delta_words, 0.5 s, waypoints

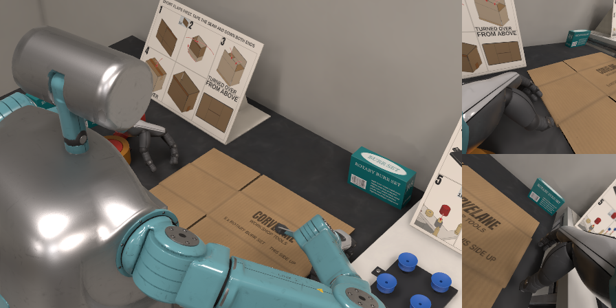R 221 1172 1028, -5 100 6, 72 -1 69, 83, tips 15 -3 124, 21 95 125, 4 96 125. L -180 1164 1374, 33 75 -57, -76 -15 -64, 51, tips 15 -14 124, 21 -80 125, 4 -80 125. Base. Camera 1984, 0 64 77, 100 0 0

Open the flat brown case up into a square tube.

R left 1 down 1 away 1 tipaway 0 close 1t500500500m500500500 L down 1 tipaway 0 open 1t500501500i500500500m500500500
